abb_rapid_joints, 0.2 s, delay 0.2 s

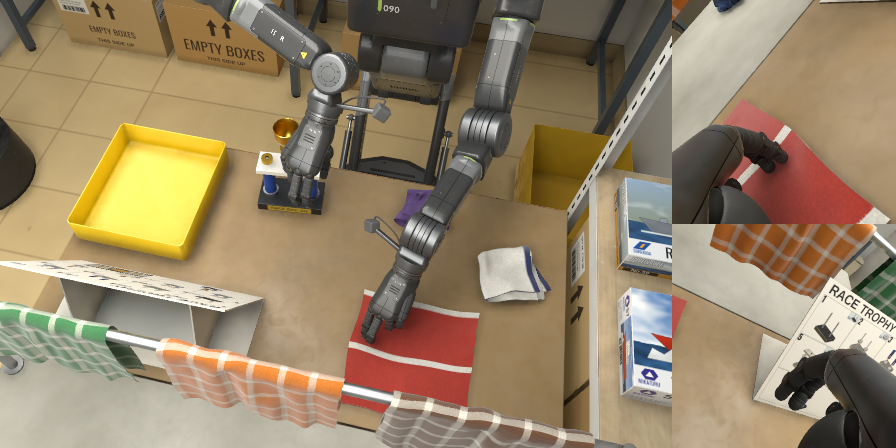R joints 114 27 -112 100 71 -75 94, 532 -107 258, 0 0 -100, 96 -29 0, 57, tips 15 11 125, 24 83 125, 6 83 125, -10 40 66, -21 39 60. L joints 50 -2 -24 48 18 -58 -1, 656 63 17, 0 0 -100, -94 34 0, 89, tips 15 5 124, 23 -99 125, 6 -98 125, -10 -40 66, -21 -39 60. Torso joints 346. Base. Camera 1177 70 1173, -53 -11 -84, -22 98 1
T_ROB_R: MoveAbsJ [114.2,26.7,-112.3,100.0,70.9,-75.2,93.7], vmax, fine, tool0;
T_ROB_R: g_MoveTo 57.2;
T_ROB_R: Set_thumb [14.9,10.6,124.7];
T_ROB_R: Set_index [23.6,82.9,125.2];
T_ROB_R: Set_middle [6.2,82.7,125.1];
T_ROB_R: Set_ring [-9.8,39.9,66.0];
T_ROB_R: Set_little [-20.8,39.1,59.6];
T_ROB_L: MoveAbsJ [49.8,-1.6,-24.4,48.0,17.8,-57.5,-1.3], vmax, fine, tool0;
T_ROB_L: g_MoveTo 88.6;
T_ROB_L: Set_thumb [15.2,4.9,124.2];
T_ROB_L: Set_index [23.3,-98.9,125.5];
T_ROB_L: Set_middle [6.1,-98.5,125.3];
T_ROB_L: Set_ring [-9.6,-40.2,65.6];
T_ROB_L: Set_little [-21.4,-38.9,59.7];
Set_torso [346.1];
Set_base [0.0,0.0,0.0];

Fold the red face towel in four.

T_ROB_R: MoveAbsJ [114.1,26.7,-112.4,100.0,70.9,-75.1,93.7], vmax, fine, tool0;
T_ROB_R: g_MoveTo 57.5;
T_ROB_R: Set_thumb [14.9,10.4,124.7];
T_ROB_R: Set_index [23.6,83.1,125.2];
T_ROB_R: Set_middle [6.2,82.8,125.1];
T_ROB_R: Set_ring [-9.9,39.9,66.1];
T_ROB_R: Set_little [-20.5,39.1,59.6];
T_ROB_L: MoveAbsJ [51.1,-1.8,-35.6,48.2,20.6,-56.7,8.2], vmax, fine, tool0;
T_ROB_L: g_MoveTo 88.1;
T_ROB_L: Set_thumb [15.0,4.6,124.6];
T_ROB_L: Set_index [23.7,-98.7,125.1];
T_ROB_L: Set_middle [6.7,-98.5,125.3];
T_ROB_L: Set_ring [-9.6,-40.1,65.5];
T_ROB_L: Set_little [-20.9,-39.0,59.1];
Set_base [-0.1,-0.2,0.0];
